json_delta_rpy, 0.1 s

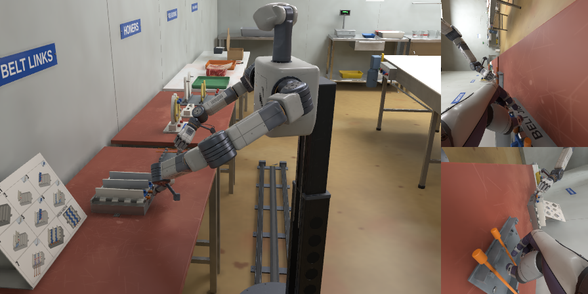R 402 -495 35, 54 -17 -83, 31 95 0, 7, tips 15 31 124, 15 63 125, 6 43 74, -10 41 66, -21 39 59. L 543 -34 50, 47 -49 -73, 72 69 0, 4, tips 16 -33 124, 15 -61 125, 6 -43 74, -10 -40 66, -21 -39 59. Base. Camera 610 1558 848, -19 -91 -36, -98 20 0

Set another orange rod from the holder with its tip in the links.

{"right": {"grip": 0.01}, "left": {"grip": 0.09}}
